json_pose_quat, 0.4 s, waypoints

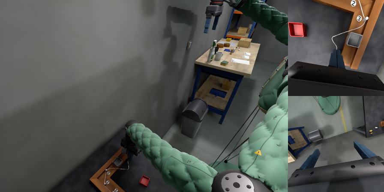R 542 38 617, 0 0 -100, 0 100 0, 110. L 574 700 42, -2 21 -98, 99 13 0, 0. Camera 218 977 789, 54 -60 -58, -74 -67 0
{"right": {"position": [0.542, 0.038, 0.617], "rotation": [0.001, 0.000, -1.000, 0.001], "gripper": 0.110}, "left": {"position": [0.574, 0.700, 0.042], "rotation": [0.079, -0.657, -0.746, -0.072], "gripper": 0.000}}

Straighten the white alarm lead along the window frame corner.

{"left": {"position": [0.548, 0.699, 0.037], "rotation": [0.135, -0.767, -0.601, -0.179]}}
